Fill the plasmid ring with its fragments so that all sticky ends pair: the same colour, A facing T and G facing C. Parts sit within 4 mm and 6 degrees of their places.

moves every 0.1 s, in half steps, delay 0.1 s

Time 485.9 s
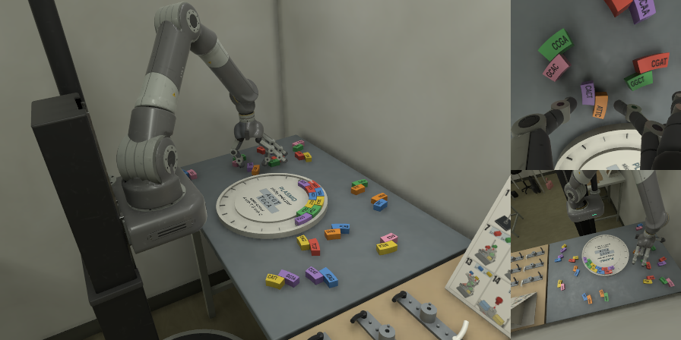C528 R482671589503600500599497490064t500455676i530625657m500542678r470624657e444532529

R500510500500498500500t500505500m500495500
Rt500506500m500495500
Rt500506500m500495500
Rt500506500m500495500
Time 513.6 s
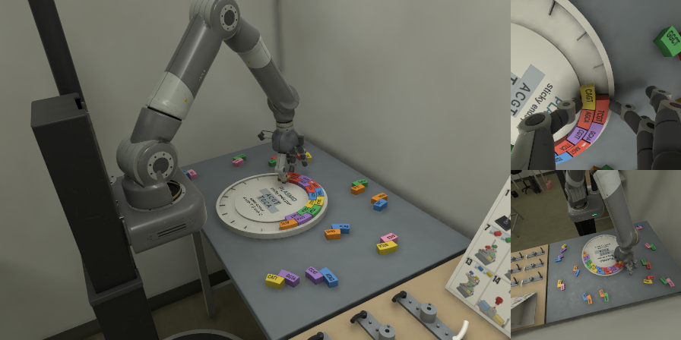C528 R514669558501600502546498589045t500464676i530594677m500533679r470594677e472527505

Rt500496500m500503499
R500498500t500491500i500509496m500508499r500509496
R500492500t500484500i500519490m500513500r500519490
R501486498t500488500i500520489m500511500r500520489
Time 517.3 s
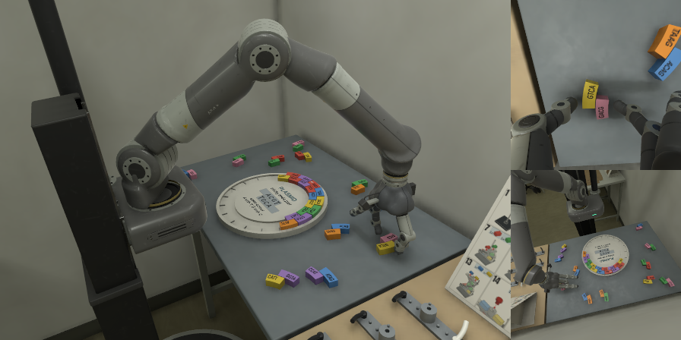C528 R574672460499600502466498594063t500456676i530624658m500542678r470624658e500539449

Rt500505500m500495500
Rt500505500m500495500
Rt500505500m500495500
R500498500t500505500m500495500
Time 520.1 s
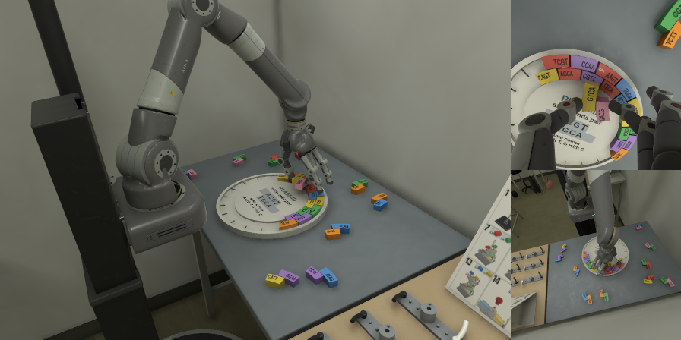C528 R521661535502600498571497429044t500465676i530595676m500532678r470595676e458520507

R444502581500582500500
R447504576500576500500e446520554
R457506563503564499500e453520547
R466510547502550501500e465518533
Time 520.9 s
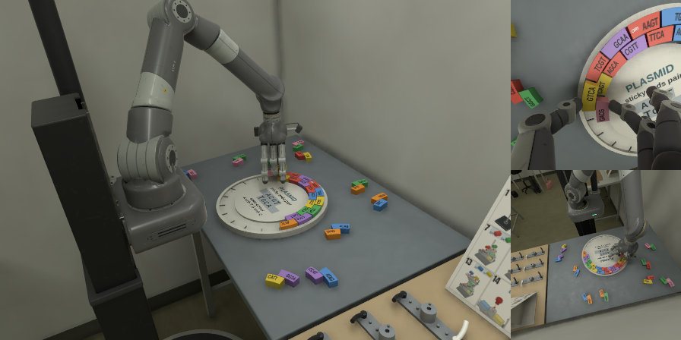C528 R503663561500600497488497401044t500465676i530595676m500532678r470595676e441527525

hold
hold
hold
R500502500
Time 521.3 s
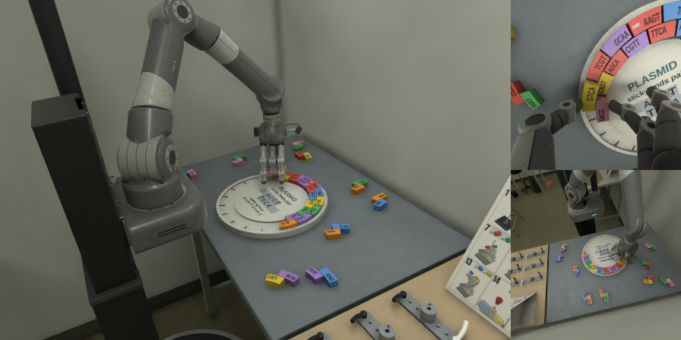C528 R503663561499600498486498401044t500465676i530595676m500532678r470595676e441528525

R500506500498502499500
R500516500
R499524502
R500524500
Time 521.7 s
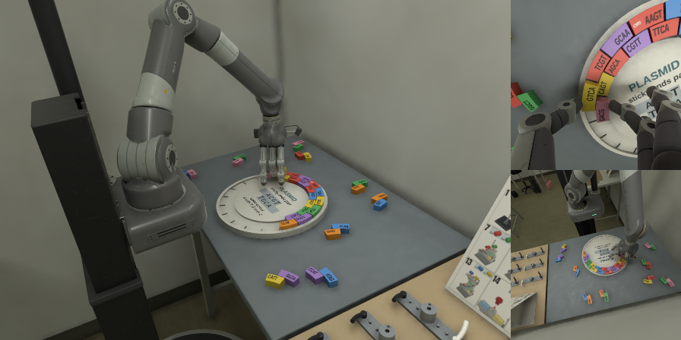C528 R503666561500600497486497401044t500465676i530595676m500532678r470595676e441529526

R501518498
R501512498
R500506500
R500502500
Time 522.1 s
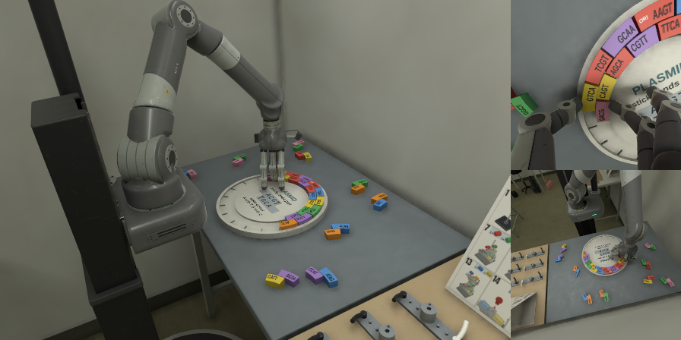C528 R503670561499600497486497401044t500465676i530595676m500532678r470595676e442531528

hold
hold
Rt500505499m500492498
R501502498t500501500m500499500
Rt500498500m500501500
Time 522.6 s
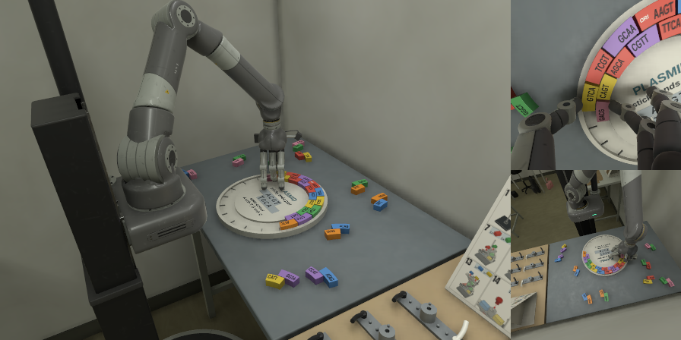C528 R503670561500600497486497401044t500465676i530595676m500532678r470595676e442531528

Rt500497500m500503500
R500498500t500496500m500504500
R500496500t500492500i500508496m500508500r500508496
R500492500t500488500i500516491m500512500r500516491
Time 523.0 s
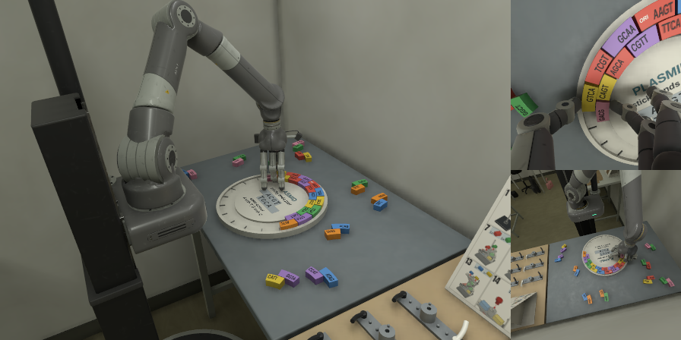C528 R503670561500600497486497401049t500462676i530595676m500535678r470595676e442531528

R500486500t500490500i500517491m500510500r500517491
R501476503500496500500i500516490m500506500r500516490
R503468506502490501500i500513490r500513490
R507468516502476501500t500499500i500512491r500512491
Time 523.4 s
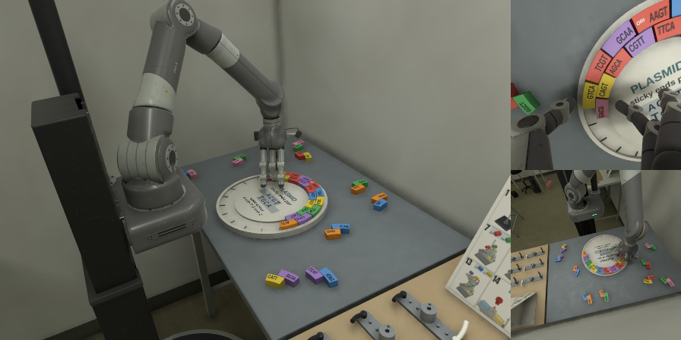C528 R503667562500600497487497401070t500452676i530612667m500546678r470612667e441530527

R511474525499458502500
R515484538499438502500i500505496r500505496
R519492548499426502500
R521498551498420503500i500501499r500501499
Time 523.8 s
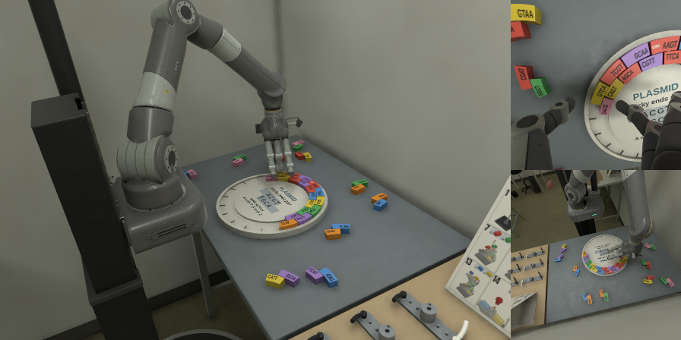C528 R505661567499600497518497402071t500452676i530624658m500546678r470624658e444528525

R520500553498418503500i500503497r500503497
R520500553501416503500
R521500551501416503500
R521498551499416502500
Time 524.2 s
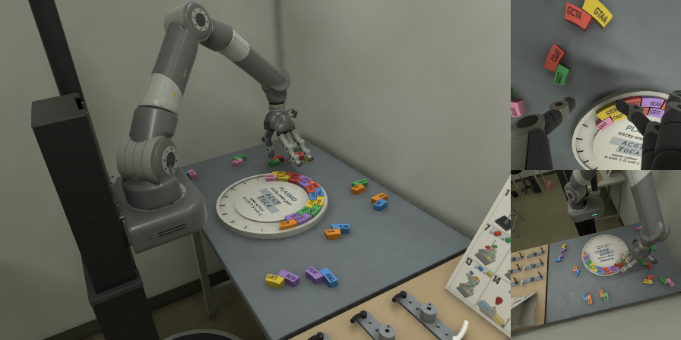C528 R509661579500600495573497431071t500452676i530623659m500546678r470623659e452533527

R520500553497418501500
R520500553497418501500
R521500551497416501500
R520500550498416499500
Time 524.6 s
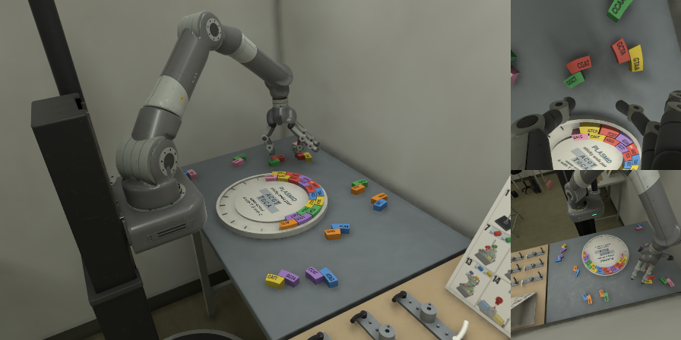C528 R514660590502600494599497489071t500452676i530622659m500546678r470622659e459540530

R519500552498416499500
R519500552498418499500
R521502551498418499500
R521500551499416497500
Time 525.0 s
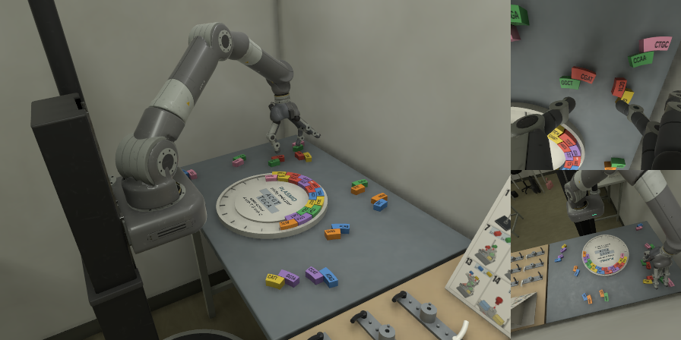C528 R519660602506600494586498551071t500452676i530622659m500546678r470622659e465547533

R520500550499416497500
R520500550499418497500
R521500551499418497500
R522500550500416496500
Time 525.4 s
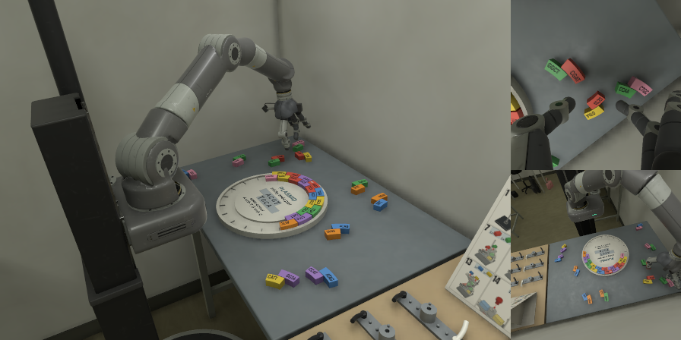C528 R523661613510599498538498592071t500452676i530622659m500546678r470622659e470556535

R522502550502416497500
R521506549502420497500
R520512546502426497500
R515520538501438498500
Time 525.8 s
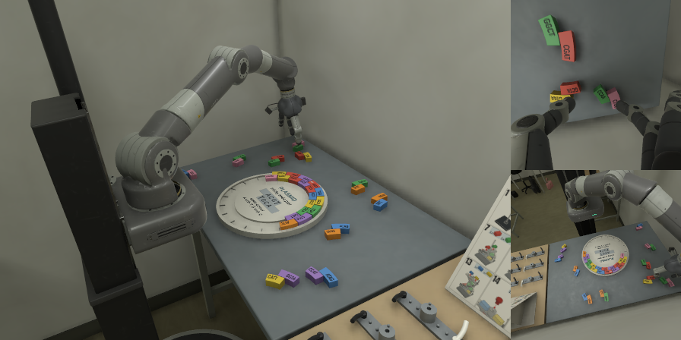C528 R528661624511599505476498597071t500452676i530622659m500546678r470622659e475566537

R513524530501452498500
R510524519503468499500
R506520510503480499500
R502510504
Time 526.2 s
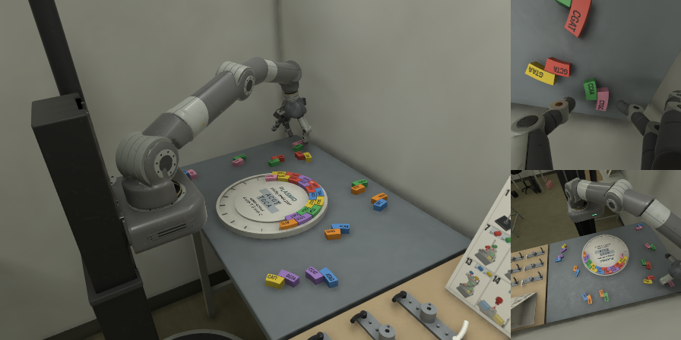C528 R531666631509599510442497581071t500452676i530622659m500546678r470622659e477578540

R501504503500498500500
hold
hold
hold
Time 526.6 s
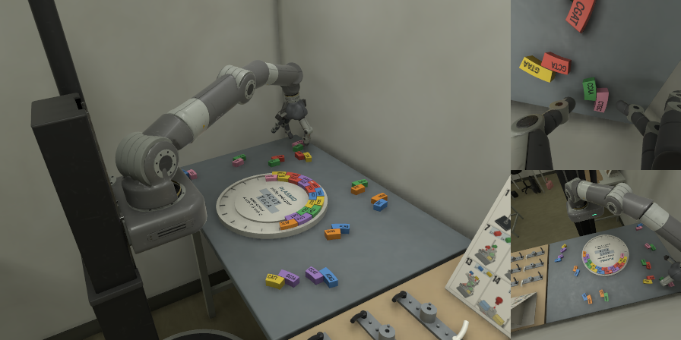C528 R531668632509599510438497579071t500452676i530622659m500546678r470622659e478580540

R498510499t500504500i500502498m500496500r500502498
R497520501t500505500m500495500
R497526501t500505500
R499524502501498498500t500505500m500495500r500503497
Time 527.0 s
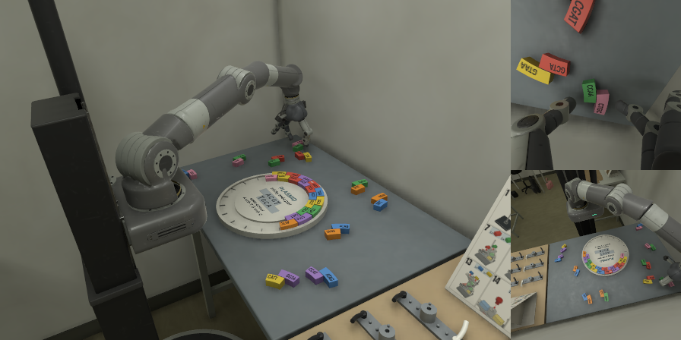C528 R531670632509599510438497579067t500454676i530622660m500544678r470622660e478581540

R500518500t500505500m500495500
R500510500t500505500m500495500
R500502500t500505500m500495500
Rt500505500m500495500
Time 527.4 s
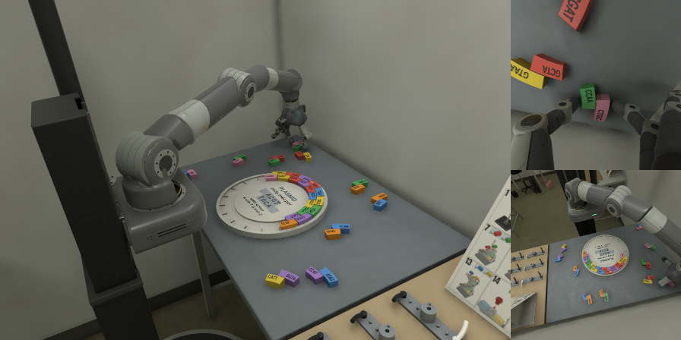C528 R531674632510599511438498578057t500459676i530621660m500538678r470621660e478582541

Rt500505500m500495500
Rt500505500m500495500
R500490500t500505500m500495500
R498478499t500502499m500497499
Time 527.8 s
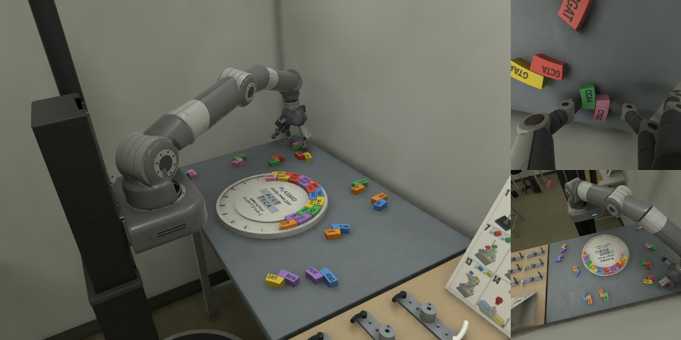C528 R531674632510599511438498578047t500463676i530621660m500534678r470621660e478582541

R499464495500502500500t500505499i500501499m500491498r500502498
R494454487t500508498i500497503m500486496r500497502
R485454470500506500500t500510498i500493506m500485496r500494505
R475460456499508502500t500511497i500492506m500485496r500493506
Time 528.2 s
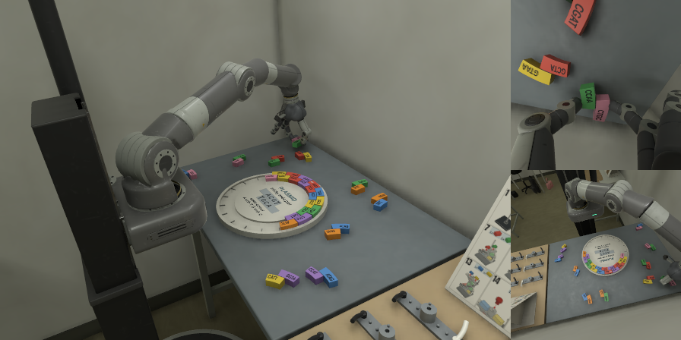C528 R530667631510599511438498579045t500464676i530620661m500532678r470619662e478575539

R465472441499510502500i500492506r500495504
R460486429500514500500i500493505m500485496r500495503
R455494421500516500500i500493505
R449496411499516502500r500496502
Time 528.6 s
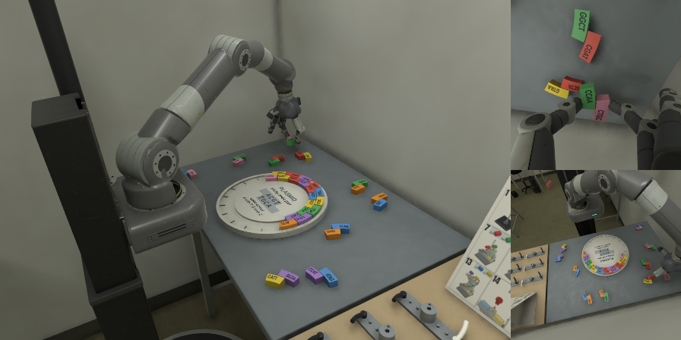C528 R523661619511599510445497584044t500465676i530611668m500532678r470611668e476554530

R443500403499518502500i500497502r500494503
R440500395497520501500i500500499r500493504
R440500392497520501500i500501499r500493504
R439500394497520501500i500499500r500493503
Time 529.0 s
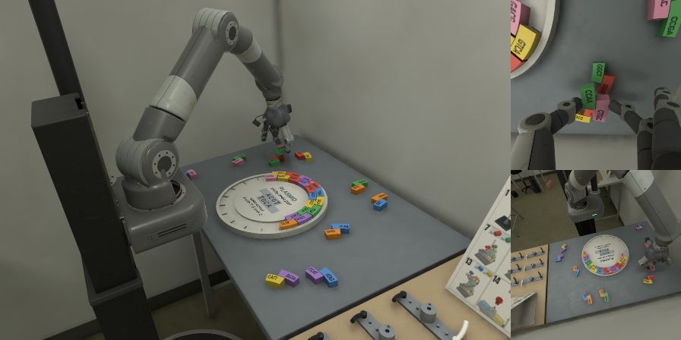C528 R511660598512599509457497590044t500465676i530606671m500532678r470604672e469535519

R439502394498520503500i500494503r500495502
R443504398498518503500
R448506406497518501500i500494503r500497501
R456510424497514501500i500495503
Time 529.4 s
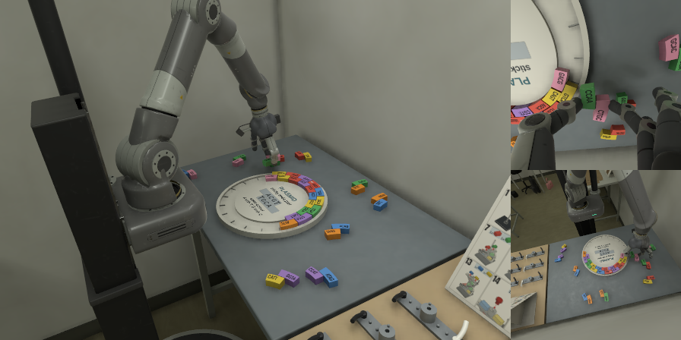C528 R498661575513599508471496596044t500465676i530602673m500532678r470597675e459521508

R466512443497510501500
R479512465497506501500i500496502
R489508482499504502500i500499500
R495504493
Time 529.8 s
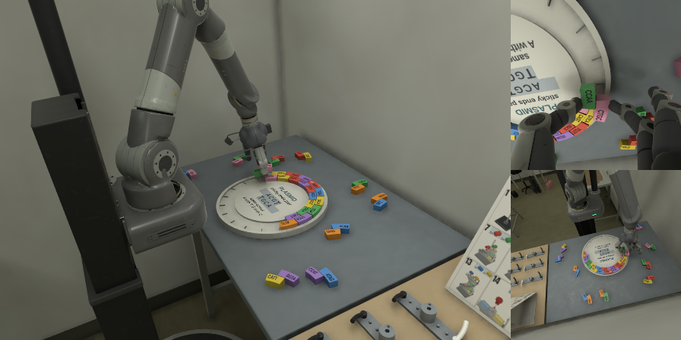C528 R491663562514599506480497598044t500465676i530598676m500532678r470595676e454517504

R499502497i500499500
hold
hold
hold
R498504499
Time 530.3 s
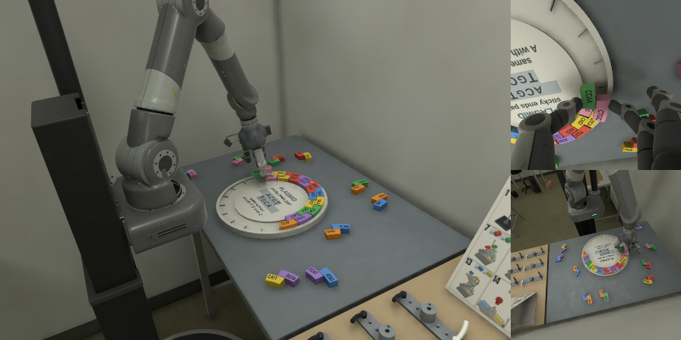C528 R490664561513599506481497598044t500465676i530596676m500532678r470595676e454517503

R498508499500498500500
R500514500
R500520500
R500522500
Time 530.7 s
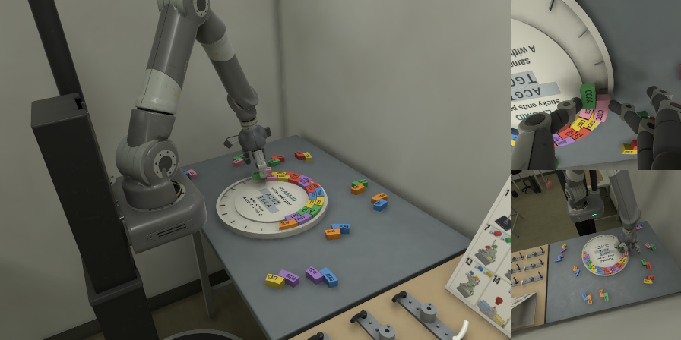C528 R490665561513599506480497598044t500465676i530596676m500532678r470595676e455518505

R498518499
R500512500
hold
hold
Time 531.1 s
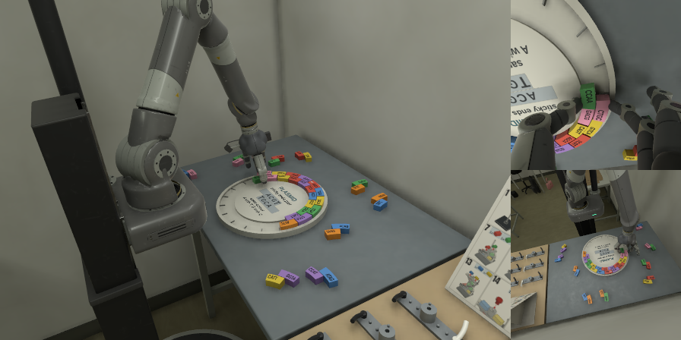C528 R490669561513599506480497598044t500465676i530596676m500532678r470595676e456519507

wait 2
R500504500t500505499m500492498
R500506500t500499500m500499500
Rt500498500m500501500
R501504498t500497500m500502500
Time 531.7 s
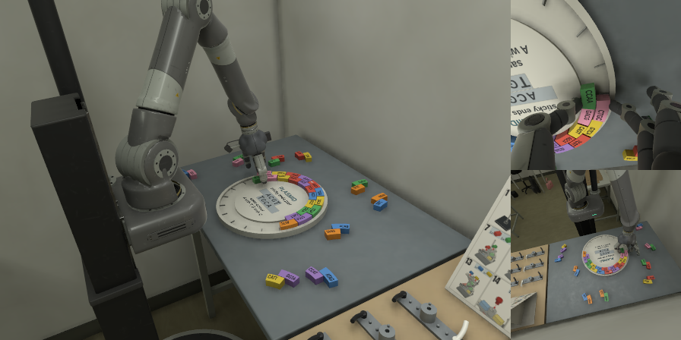C528 R490669561513599505480498598045t500465675i530596676m500533678r470595676e456520507

R501502498t500496500m500503499
R501500498t500490501i500508496m500508500r500508496
R501494498t500484501i500517491m500513500r500519490
R501486498t500483500i500520488m500510500r500520489
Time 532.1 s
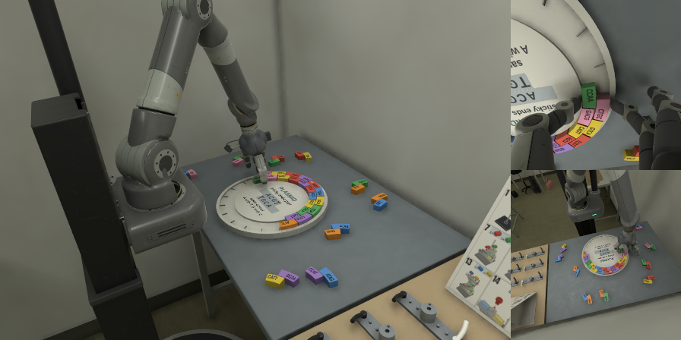C528 R490669561513599505480497598051t500462675i530597675m500537678r470596675e456519507

R505476499t500491500i500516489r500516490
R514470496t500498500i500512491r500513490
R536470489499498502500t500502500i500510492r500510492
R563472483498496503500
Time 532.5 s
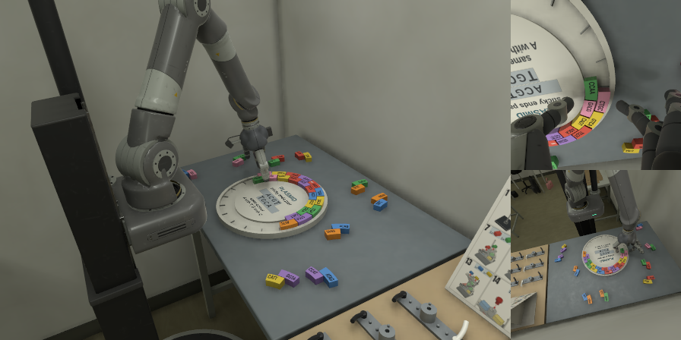C528 R492664560513599506479497598074t500449676i530619662m500547678r470619662e455517504

R590482475500494504500r500503497
R610494469499492506500i500502498r500501499
R620498467499492506500
R623500467499492506500r500504497
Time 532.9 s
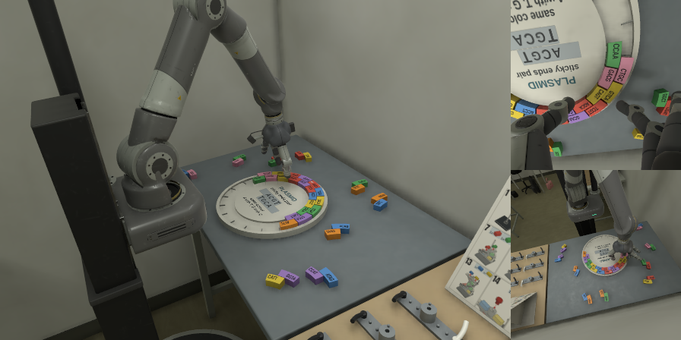C528 R513661554509599505474497597073t500450676i530624657m500547678r470622659e465519497

R621500466499492506500
R624500465498492503500r500502498
R623500467498492503500
R620502467498492503500
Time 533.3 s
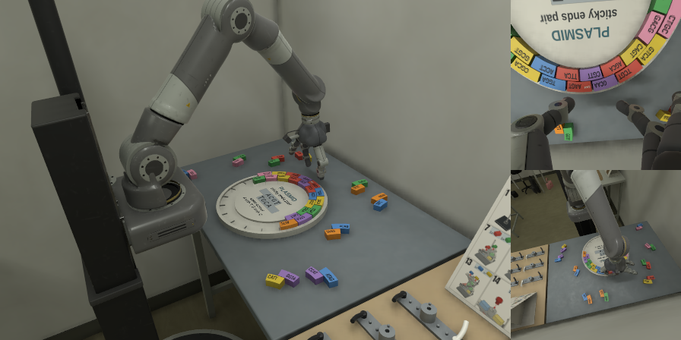C528 R540660547504600504468497595073t500451676i530625657m500547678r470625656e481526492

R617506465498492503500
R610514469498492503500
R591522474498494503500
R571526481499496502500
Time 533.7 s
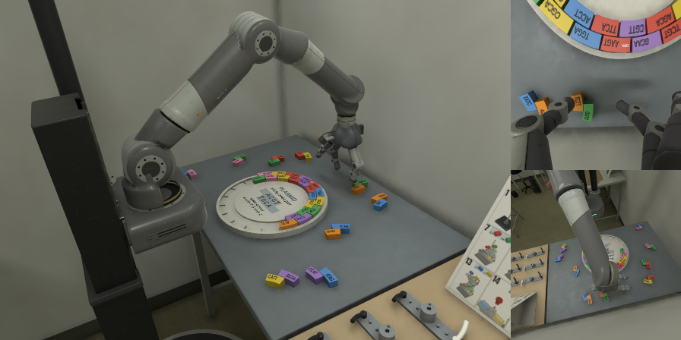C528 R564663540500600503462497593073t500451676i530625657m500547678r470625657e495539490

R546522487
R526518492
R511512497
R504504500500498500500
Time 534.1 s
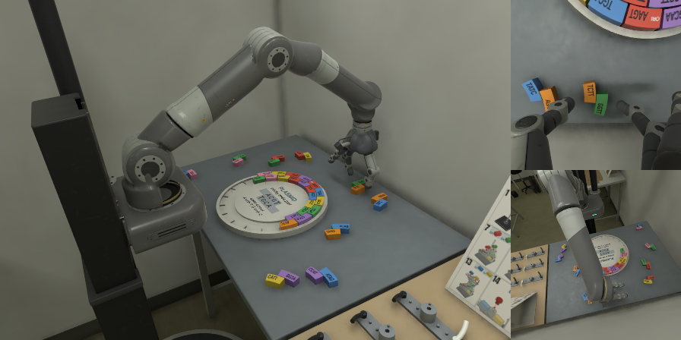C528 R574667537499600502461497592073t500451676i530625657m500547678r470625657e502548489

hold
R500500500
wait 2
R499510502t500505500m500495500
R496520502500502500500
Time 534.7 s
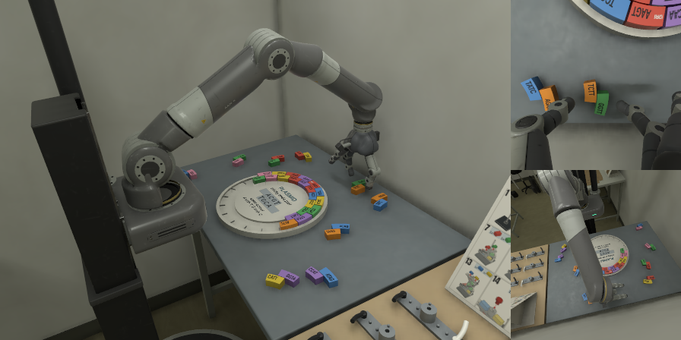C528 R574668537499600502460497592073t500451676i530625657m500547678r470625657e503549489

R496526502t500505500
R499522502t500505500m500495500
R499516502t500505500m500495500
R500510500t500505500
